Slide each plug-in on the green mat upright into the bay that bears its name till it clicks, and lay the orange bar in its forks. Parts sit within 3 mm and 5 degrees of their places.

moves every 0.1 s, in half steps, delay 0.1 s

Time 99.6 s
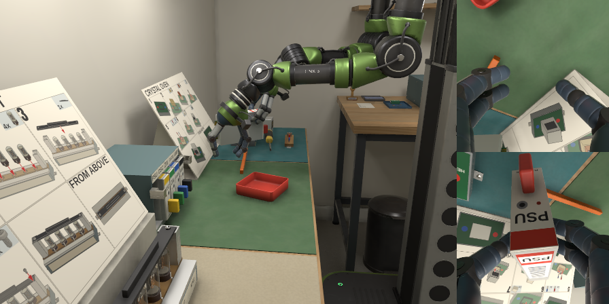C518 R520575578452586481536500407028t500478644i512523646m488523647e632521609 L498587523485598511408490461050t500534646i512467646m488467647e605521502

R554496544497546501500 L535504615489544490500
R553494542499546502500 L533504610489542490500
R551494541499544502500 L530502603489542490500
R548496539499538502500 L526502584491538491500
R543496535499532502500 L519502565492532494500
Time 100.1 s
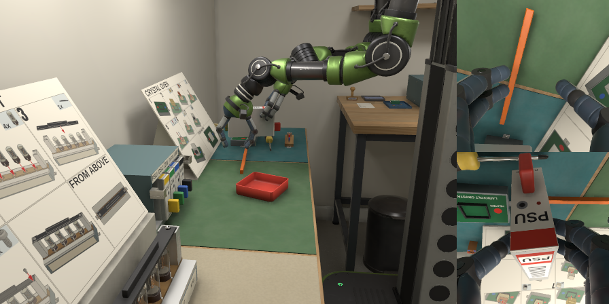C518 R532575588447585498501499400028t500478644i512523646m488523647e637521612 L505589547495600505400495495050t500534646i512467646m488467647e601520506

R532498525499522502500 L514502540495520496500
hold
R507498504500504500500 L505498504501504498500
hold
Rt500533484i500469486m500470486 L501498498
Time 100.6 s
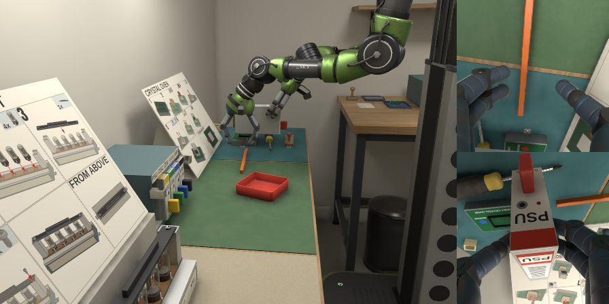C518 R537575593447584506486498401028t500478644i512523646m488523647e640520614 L508589556499600501400499510050t500534646i512467646m488467647e598519509

hold
hold
R503496499
R506494496 L501500498
hold
R506496496
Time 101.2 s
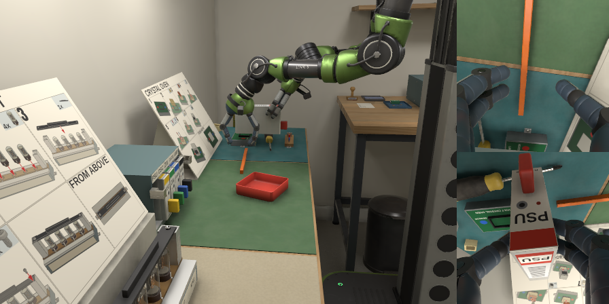C518 R537574593447585506486498401028t500478644i512523646m488523646e640520614 L508589556499600502401499510050t500534646i512467646m488467647e598519509

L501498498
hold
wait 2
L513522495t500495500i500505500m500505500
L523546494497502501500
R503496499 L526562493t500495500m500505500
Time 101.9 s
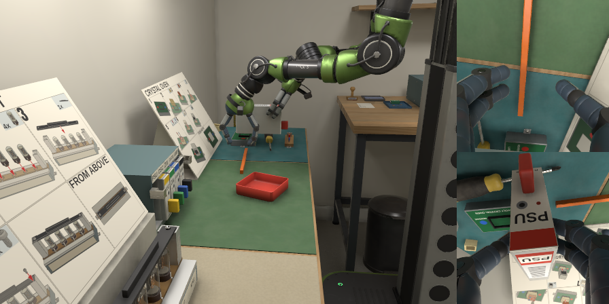C518 R538574592447585506486498401028t500478644i512523646m488523646e640520614 L508590556499600502401499510049t500534646i512468646m488467647e598519508

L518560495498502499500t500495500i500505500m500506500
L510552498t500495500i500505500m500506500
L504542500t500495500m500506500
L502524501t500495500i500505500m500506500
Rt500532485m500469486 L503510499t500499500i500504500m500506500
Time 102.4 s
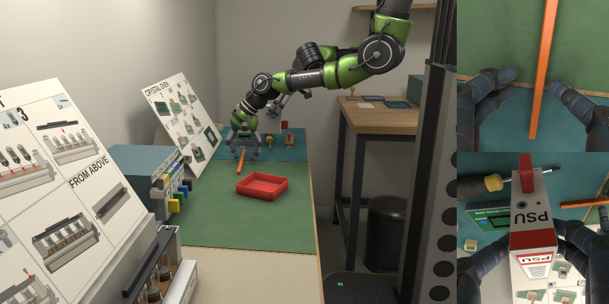C518 R538574592447585506486498401028t500478644i512523646m488523646e640520614 L511602555500600500401500511033t500526646i512475646m488476647e598519509

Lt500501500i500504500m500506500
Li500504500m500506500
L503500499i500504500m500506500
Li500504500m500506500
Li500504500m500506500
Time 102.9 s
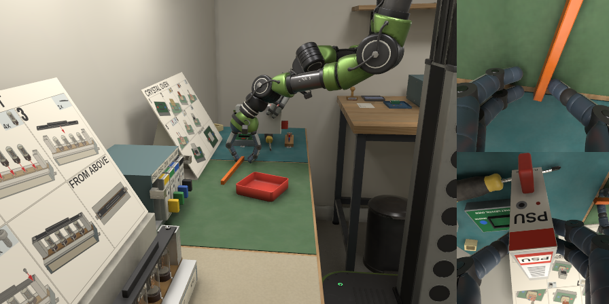C518 R538574592447585506486498401028t500478644i512523646m488523646e640520614 L511604555500600500401500511025t500525646i512481646m488484647e598519509

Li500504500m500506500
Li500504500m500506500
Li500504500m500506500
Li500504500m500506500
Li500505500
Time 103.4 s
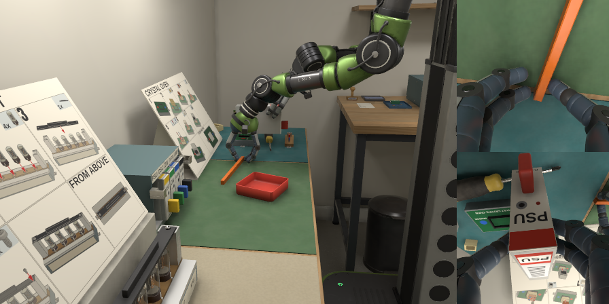C518 R538574592447585506486498401028t500478644i512523646m488523646e640520614 L511604555500600500401500511019t500525646i512487646m488492647e598519509

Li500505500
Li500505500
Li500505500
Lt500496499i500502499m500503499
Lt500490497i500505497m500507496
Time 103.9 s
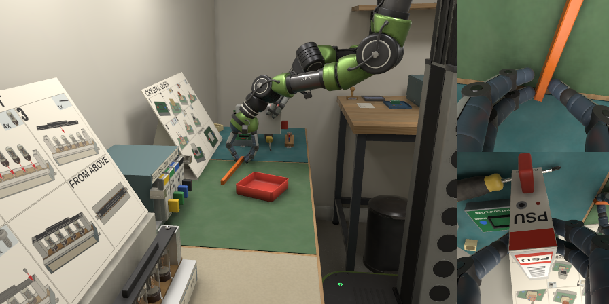C518 R538574592447585506486498401028t500478644i512523646m488523646e640520614 L511604555500600500401500511013t500525646i512493647m488496647e598519509

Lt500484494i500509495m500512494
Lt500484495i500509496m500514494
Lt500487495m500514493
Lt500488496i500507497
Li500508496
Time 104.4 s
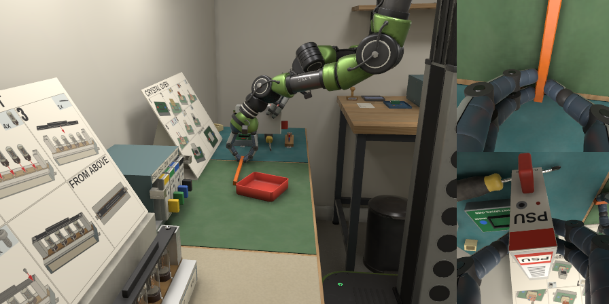C518 R538574592447585506486498401028t500478644i512523646m488523646e640520614 L511604555500600500401500511005t500520644i512497644m488498646e598519509

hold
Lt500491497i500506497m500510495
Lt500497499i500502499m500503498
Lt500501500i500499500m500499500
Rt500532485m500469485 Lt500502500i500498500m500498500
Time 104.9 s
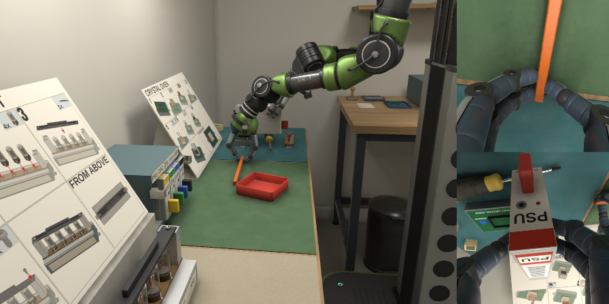C518 R538574592447585506486498401028t500478644i512523646m488523646e640520614 L511604555500600500401500511006t500520644i512497644m488497646e598519509

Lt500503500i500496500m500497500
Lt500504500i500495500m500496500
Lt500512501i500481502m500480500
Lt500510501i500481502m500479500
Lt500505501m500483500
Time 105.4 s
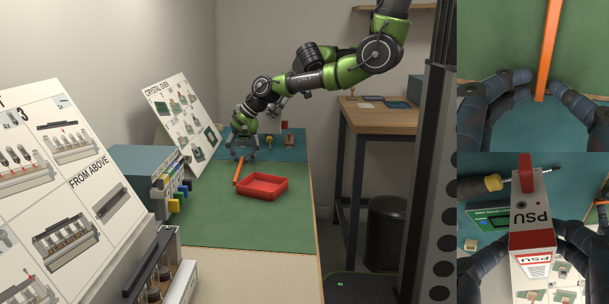C518 R538574592447585506486498401028t500477645i512523646m488523646e640520614 L511604555500600500401500511025t500529645i512486645m488487646e598519509

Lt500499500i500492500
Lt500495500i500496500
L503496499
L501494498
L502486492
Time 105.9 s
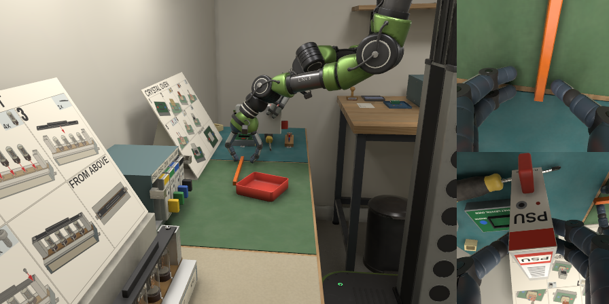C518 R538574592447585506486498401028t500477645i512523646m488523646e640520614 L511604555500600500401500511036t500528645i512474646m488474646e598519509

L498478481
L494472462
L487470440500502500500
L484478419500504500500
L482486409
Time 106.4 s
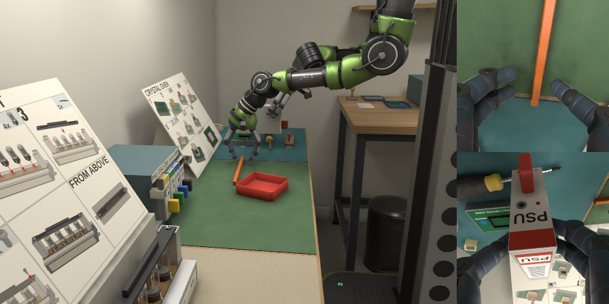C518 R538574592447585506486498401028t500477645i512523646m488523646e640520614 L509599547500600500401500512036t500527645i512474646m488474646e600520507

L484494419497504501500
L488498438
L493500463
hold
L500500496500500500500
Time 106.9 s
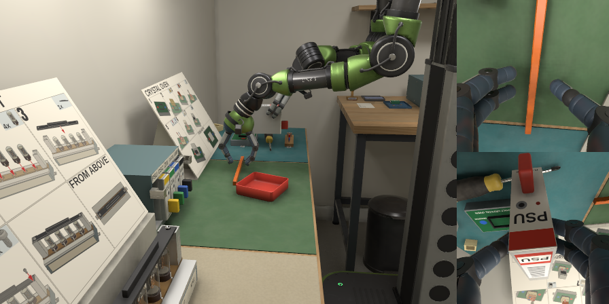C518 R538574592447585506486498401028t500477645i512523646m488523646e640520614 L506598533500600500401500514036t500527645i512474646m488474646e603520503

hold
hold
L503512499t500497500i500503500m500504500
L504524497t500496500i500504500
L504530497t500496500m500504500
L501524498t500496500i500504500m500504500
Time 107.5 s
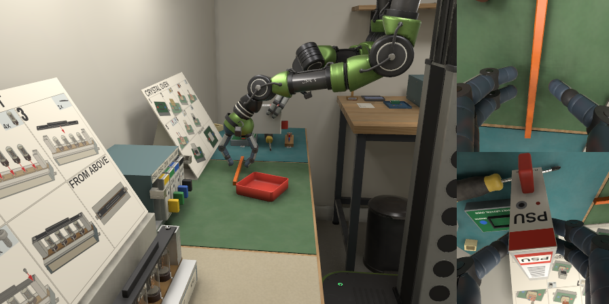C518 R538574592447585506486498401028t500477645i512523646m488523646e640520614 L506600533500600500401500514033t500526645i512475646m488476646e602520503

L503514499t500496500i500504500m500504500
L503506499t500496500m500504500
Rt500532486m500469484 L503502499t500496500i500504500m500504500
Lt500496500i500504500m500504500
Lt500496500m500504500
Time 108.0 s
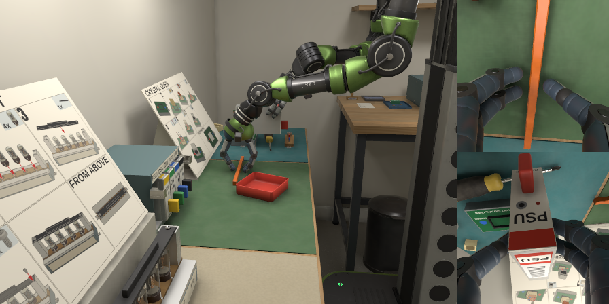C518 R538574592447585506486498401028t500477645i512522646m488523646e640520614 L506604533500600500401500514021t500519645i512481646m488482646e601520504

Lt500496500i500504500m500504500
Lt500496500i500504500m500504500
Lt500496500m500504500
Lt500496500i500504500m500504500
Lt500496500i500504500m500504500
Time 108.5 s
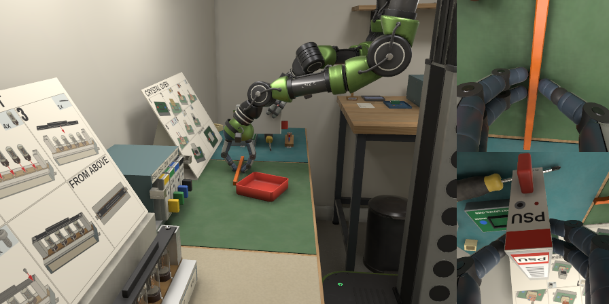C518 R538574592447585506486498401028t500476645i512521646m488522646e640520614 L506604533500600500401500514010t500514645i512487646m488487646e601520504

Lt500501500i500504500m500499500
Lt500497499i500501500m500502499
Lt500491496i500505497m500507497
L502496501t500485493i500509495m500512495
L503474499502498501500t500484493i500511495m500512495
L505448498504496500500t500486493m500512495
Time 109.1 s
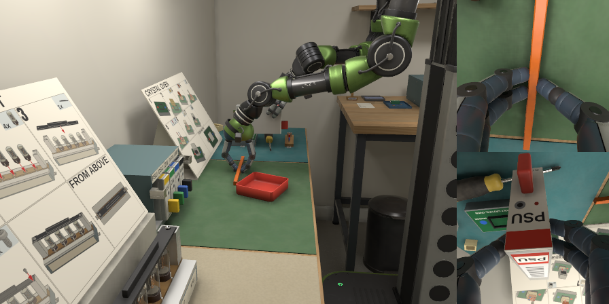C518 R538574592447585506486498401028t500476645i512521646m488522646e640520614 L506604533500600500401500514005t500511645i512489646m488489646e601520504

L515422496511488501500
L526410493515480501500t500487494
L537416489521474502500
L540428486524470501500
L545438486524470501500
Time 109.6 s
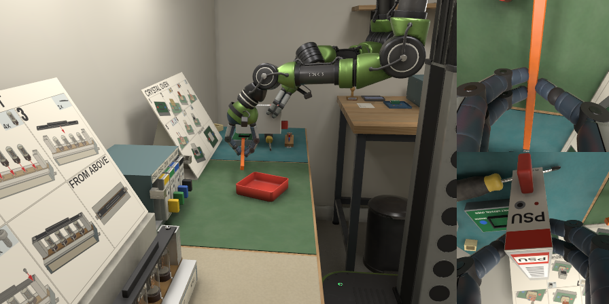C518 R538574592447585506486498401028t500476645i512521646m488522646e640520614 L509589532499600508400498504004t500510644i512489646m488489646e609521501

L542442487522472500500
L539448488518476500500
Rt500534484i500472487 L536456491516480499500
L525472494
L512486497504494500500
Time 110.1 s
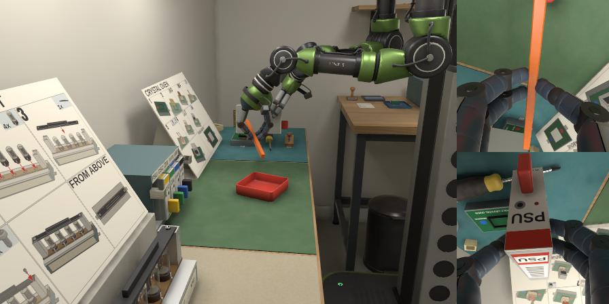C518 R538574592447585506486498401028t500476645i512521646m488522646e640520614 L517578529496597523401499485004t500510644i512489646m488489646e622521497

hold
hold
hold
hold
B500504500
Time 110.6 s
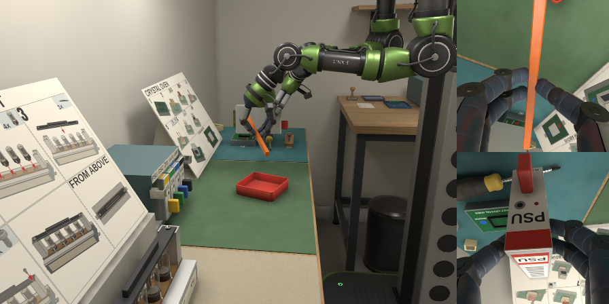C518 R538574592447585506486498401028t500476645i512521645m488522646e640520614 L519575529495597525402500480004t500510644i512489646m488489646e623520497

B500509500
B500516500
B500523500
B500530500
R501496494501500503500 B500536500
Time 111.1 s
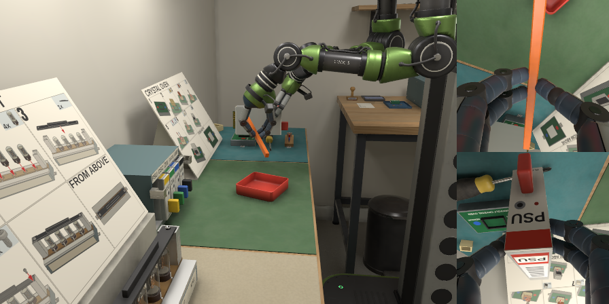C518 R537574587447585506486498401028t500476645i512521645m488522646e639520608 L518575524495597525402500481004t500510644i512489646m488489646e622520491

B500542500
B500547500
B500551500
B500556501
B500560501
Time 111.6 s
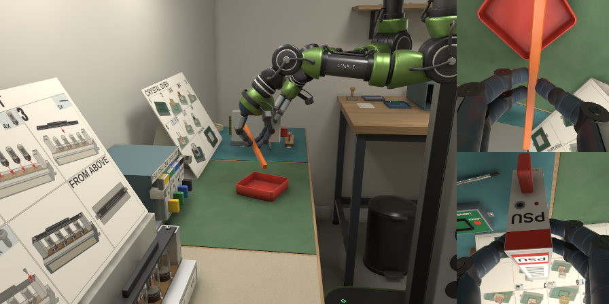C518 R533574564447584506486498401028t500476645i512521645m488522646e636520586 L515575501495597525402500481004t500510644i512489646m488489646e619520469

B500563500
B500566500
B500568500
B500569500
B500570500
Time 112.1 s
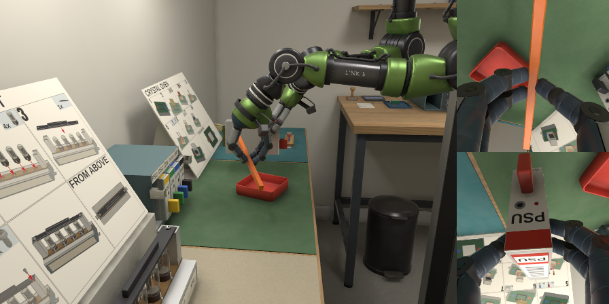C518 R528574531447584506486498401028t500476645i512521645m488522646e630520553 L510575467495597525402500480004t500510644i512489646m488489646e614520435

B500570501
Lt500488495i500512495m500513494 B500569501
R503498499 B500568500
B500566500
B500563500
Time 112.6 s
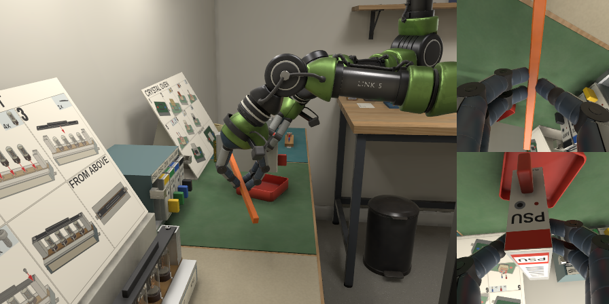C518 R523574494447584506486498401028t500476645i512521645m488522646e625520516 L504575431495597525402500480004t500511644i512489646m488489646e608520399

L504498502 B500559500
B500555500
B500551501
B500546501
B500541500
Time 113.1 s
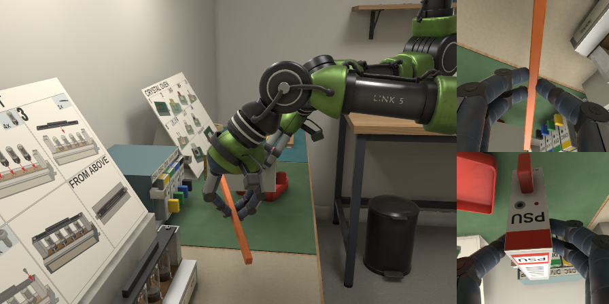C518 R518574464447584506486498401028t500476645i512521645m488522645e620520486 L500575400495597526402500480004t500511645i512489646m488489646e604520369

B500535500
B500529500
B500522500
B500515500
Ri500473488 B500508500
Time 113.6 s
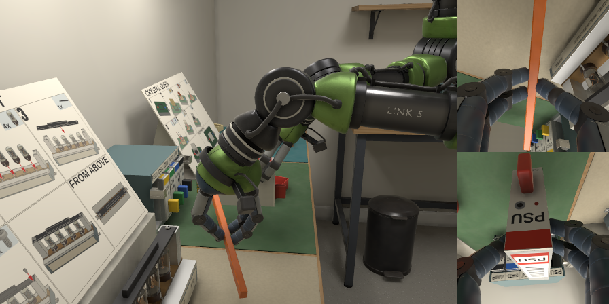C518 R515574446447584506486498401028t500476645i512521645m488522645e618520469 L497575383495596526402500480004t500511645i512489646m488489646e601520352

hold
hold
hold
hold
hold
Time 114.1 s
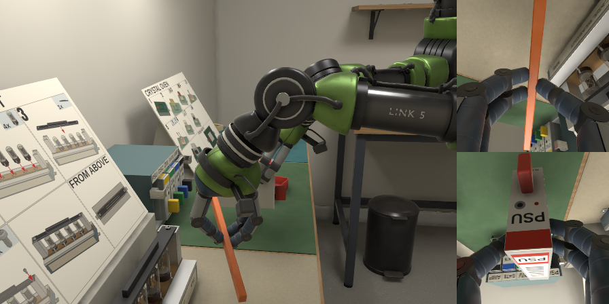C518 R515574445447584506486498401028t500476645i512521645m488522646e617520467 L497575382495597525402500480004t500511645i512489646m488489646e601520350

hold
R486500482502502501500
R470502470504504500500
R452508456506506501500
R447514454507506499500
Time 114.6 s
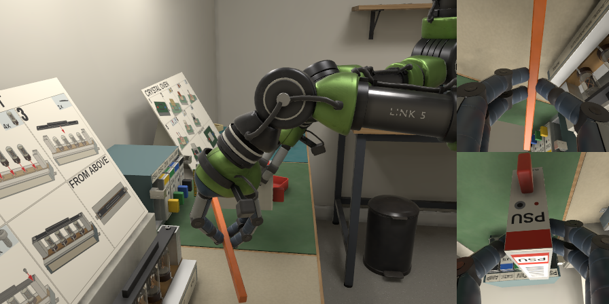C518 R513575443447584507485499401028t500476645i512521645m488522646e614521465 L497575381495597525402500480004t500511645i512489646m488489646e601520350

R452528465
R465534480
R483528494
hold
hold
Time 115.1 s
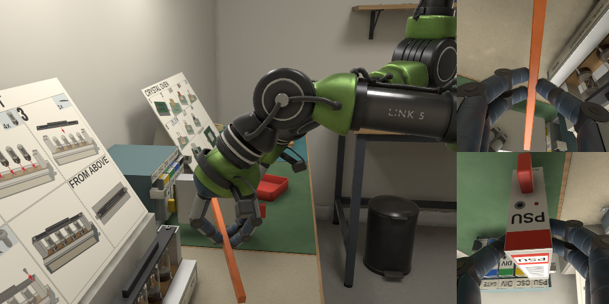C518 R503581436448585511483502402028t500476645i512521645m488522645e602521458 L497575381495597525402500480004t500511645i512489646m488489646e601520350

hold
hold
hold
hold
R496506500501502503500
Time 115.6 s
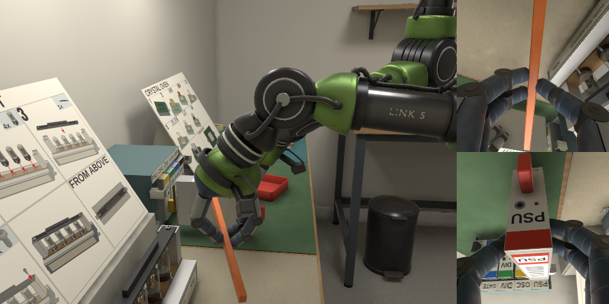C518 R503581436448585511483502402028t500476645i512521645m488522645e602521458 L497575381495597525402500480004t500511645i512489646m488489646e601520350

R489514499
R484516501
R479510501
R476504504
R473500505
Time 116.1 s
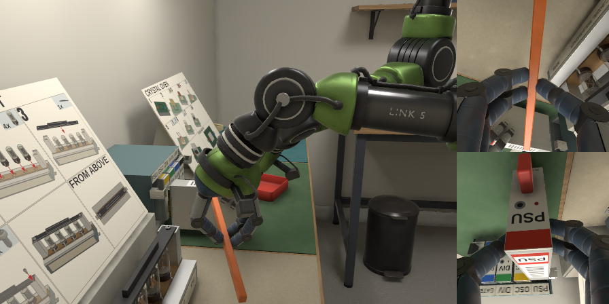C518 R500584436448584512482502402028t500476645i512521645m488522645e599520456 L497575381495597525402500480004t500511645i512489646m488489646e601520350

R469496505
R468496506
R471496506
R473496505
R473496505
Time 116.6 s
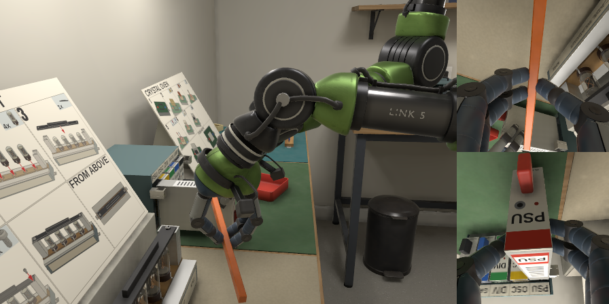C518 R493584437448584512482502402028t500476645i512521645m488522645e594520454 L497575381495597525402500480004t500511645i512489646m488489646e601520350

R471496506
R466496506
R462498506
R452496507
R445496511
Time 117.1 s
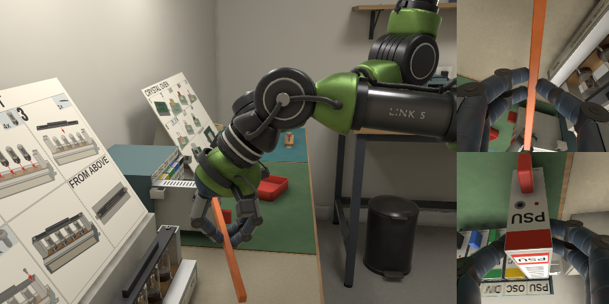C518 R485585439448584512482502402028t500476645i512521645m488522645e588518452 L497575381495597525402500480004t500511645i512489646m488489646e601520350

R438496512
R441496511
R459496506
hold
Rt500535483i500473489
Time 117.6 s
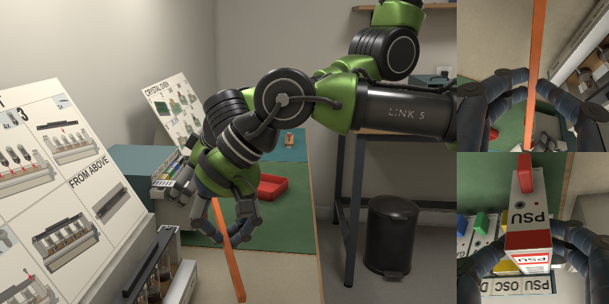C518 R473585441448584512482502402028t500476645i512521645m488522645e576515449 L497575381495597525402500480004t500511645i512489646m488489646e601520350

hold
hold
R502496501
hold
R499496502
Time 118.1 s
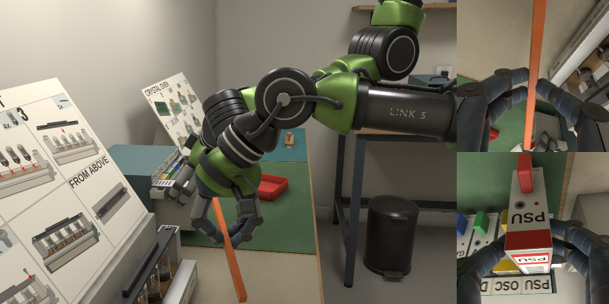C518 R473584441448584512482502402028t500476645i512521645m488522645e576515448 L497575381495597525402500480004t500511645i512489646m488489646e601520350

hold
hold
R504496502
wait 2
R502498501500502500500t500519493i500486496m500484494
Rt500501500i500499500m500499500
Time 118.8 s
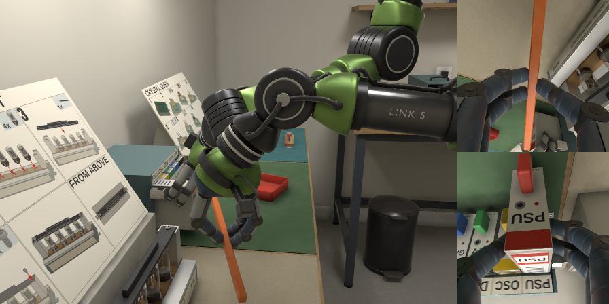C518 R472584441448584512482502402028t500476645i512521645m488522645e576514448 L497575381495597525402500480004t500511645i512489646m488489646e601520350

Rt500499500i500501500m500501500
Rt500497500i500502500m500502500
Rt500497500i500503500m500503500
Ri500503500m500503500
Rt500498500
Ri500503500m500502500 Lt500488495i500513494
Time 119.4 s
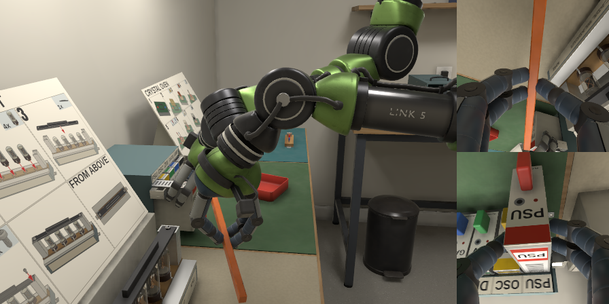C518 R472584441448584512481502402037t500472646i512525646m488526646e575514448 L497575381495597525402500480004t500511645i512489646m488489646e601520350

Rm500502500
Rt500499500
R507498499
R513498500i500501501
R530496497
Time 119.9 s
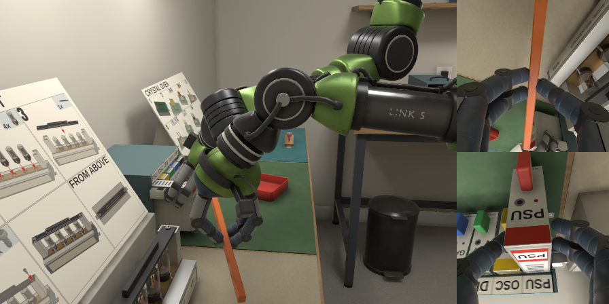C518 R472584441448584512481502402041t500470646i512528646m488528646e575514448 L497575381495597525402500480004t500511645i512489646m488489646e601520350

R553494493
R572494493
R579496499499498497500
R565502512498498495500
R541508529496498494500
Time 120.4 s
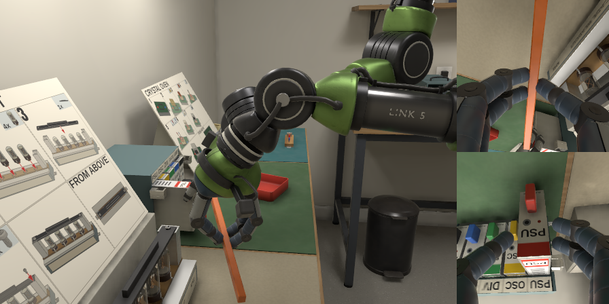C518 R483583440448585512481502402042t500470646i512529647m488528646e586518451 L497575381495597525402500480004t500511645i512489646m488489646e601520350

R519514538495498491500
R504516542495498491500
R487512536496498494500
R467506526
R450500515
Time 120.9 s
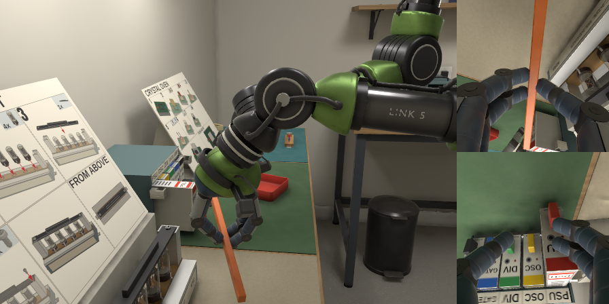C518 R488586447453588508483500401042t500470646i512529647m488528646e590519455 L497575381495597525402500480004t500511645i512489646m488489646e601520350

R442498509500500500500m500501501
R439498510
R439498510
R444498510
R455498509m500501500
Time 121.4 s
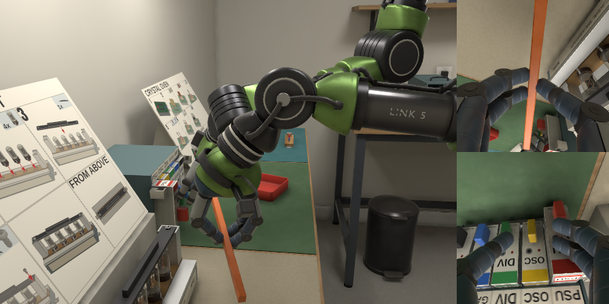C518 R476587450454588508483500401042t500470646i512529647m488529647e579516452 L497575381495597525402500480004t500511645i512489646m488489646e601520350

R465496507
R469496505
R466496506
R464496505
R466496506
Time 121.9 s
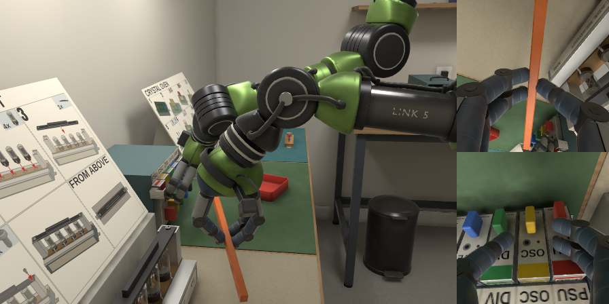C518 R470587451455589508485501401042t500470646i512529647m488529645e571513451 L498575381494597525402499480004t500511645i512489646m488489646e601520350

Rm500501502
hold
hold
R500486513500504504500t500491500i500508500m500510503 L488498530497504505500
R530476526500500504500t500486500i500514500m500519503 L479496561492508512500
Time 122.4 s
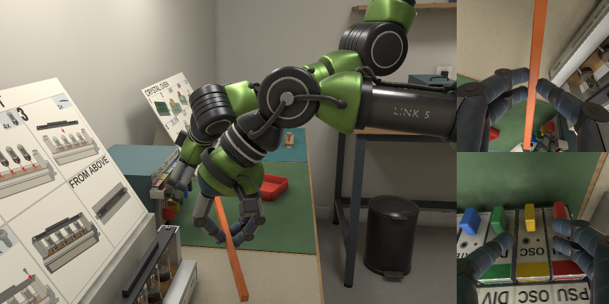C518 R469587451455589507486501401042t500470646i512529647m488529645e570513451 L498575381494597526402499480004t500511645i512489646m488489646e601520350

R559464547499494502500m500520501 L470494597488510519500
R588460566498486499500m500513499 L469490616487512522500
R595452587500480500500m500501499 L472486629486514524500
R593446600500476500500m500496499 L473484632486514524500
R583446608501472498500m500495499 L470486633486514524500
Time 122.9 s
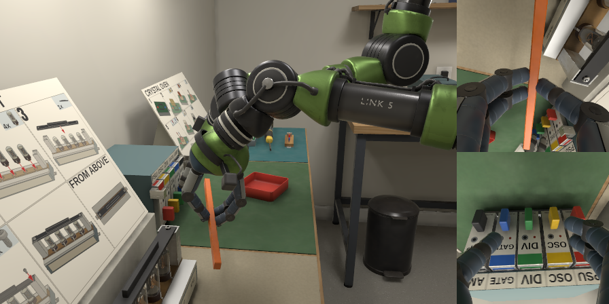C518 R479580461454589503493500400072t500457646i512542647m488548647e589519458 L491574400484597518402486488004t500511645i512489646m488489646e594521351

R573448610501470498500 L464490632488514525500
R567450609501470498500 L461490633488514523500
R567450609503470499500 L462490631488514523500
R568448610503470499500 L465488630487514522500
R570448611503470499500 L467490629486514524500
